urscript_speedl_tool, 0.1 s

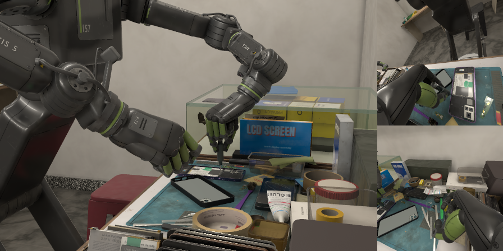R -31 214 699, 20 76 61, 95 0 -30, 16, tips 17 25 107, 17 69 108, 6 44 74, -10 40 66, -21 39 59. L 73 262 979, -5 100 7, 95 3 31, 2, tips 17 -34 124, 16 -56 126, 6 -45 62, -10 -44 55, -20 -38 54. Base. Camera 349, 0 21 98, 100 1 0

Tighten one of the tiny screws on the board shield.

speedl(in_tool([0.000, 0.000, 0.000, 0.00, 0.00, 0.00]), a=5) # right
rq_move(212) # right
set_thumb([0.000, 0.000, 0.000]) # right
set_index([0.000, 0.000, 0.000]) # right
set_middle([0.000, 0.000, 0.000]) # right
set_ring([0.000, 0.000, 0.000]) # right
set_little([0.000, 0.000, 0.000]) # right
speedl(in_tool([-0.004, 0.006, 0.012, 0.00, 0.00, 0.00]), a=5) # left
rq_move(255) # left
set_thumb([0.000, 0.000, 0.000]) # left
set_index([0.000, 0.000, 0.000]) # left
set_middle([0.000, 0.000, 0.000]) # left
set_ring([0.000, 0.000, 0.000]) # left
set_little([0.000, 0.000, 0.000]) # left
set_base([0.000, 0.000, 0.00])
